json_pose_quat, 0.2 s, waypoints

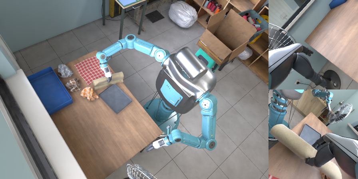R 437 -446 96, 1 0 -100, 17 98 0, 27, tips 14 20 125, 20 61 126, 4 62 125. L 492 230 105, 7 -2 -100, -96 25 -7, 96, tips 15 12 123, 21 -106 124, 5 -106 126. Base. Camera 948 261 1505, -39 -31 -87, -78 61 13
{"right": {"position": [0.437, -0.446, 0.096], "rotation": [0.003, 0.087, 0.996, 0.002], "gripper": 0.027, "thumb": [0.014, 0.020, 0.125], "index": [0.020, 0.061, 0.126], "middle": [0.004, 0.062, 0.125]}, "left": {"position": [0.492, 0.230, 0.105], "rotation": [0.024, -0.610, 0.791, -0.029], "gripper": 0.096, "thumb": [0.015, 0.012, 0.123], "index": [0.021, -0.106, 0.124], "middle": [0.005, -0.106, 0.126]}, "base": [0.000, 0.000, 0.000]}

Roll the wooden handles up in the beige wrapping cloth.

{"right": {"position": [0.437, -0.470, 0.095], "rotation": [0.003, 0.048, 0.999, -0.002], "gripper": 0.012, "thumb": [0.017, 0.048, 0.117], "index": [0.020, 0.042, 0.119], "middle": [0.004, 0.052, 0.121]}, "left": {"thumb": [0.016, 0.012, 0.123]}}
